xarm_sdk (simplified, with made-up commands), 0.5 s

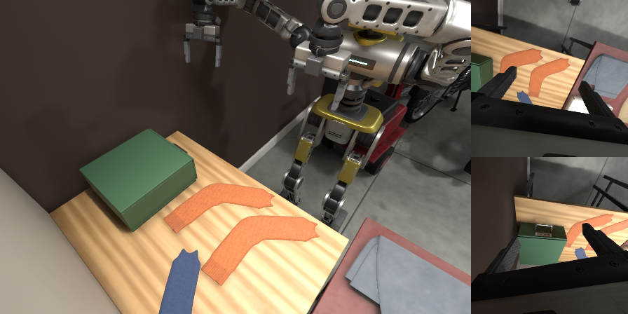R 355 -476 1154, 26 9 -96, -33 94 -1, 110. L 440 -6 1221, 0 0 -100, 0 100 0, 110. Base. Camera 988 182 1576, -54 -44 -72, -61 79 -2
right.set_servo_cartesian([354.7, -475.5, 1153.6, -179.6, 15.9, -160.3])
right.set_gripper_position(850)
left.set_servo_cartesian([439.8, -5.9, 1220.9, -180.0, 0.0, 180.0])
left.set_gripper_position(850)
base.move(0.0, 0.0, 0.0)

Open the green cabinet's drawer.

right.set_servo_cartesian([431.5, -505.3, 1038.4, -164.6, 15.5, -126.0])
left.set_servo_cartesian([439.9, -5.9, 1220.9, -180.0, 0.0, 180.0])
base.move(-0.2, 0.1, 0.0)
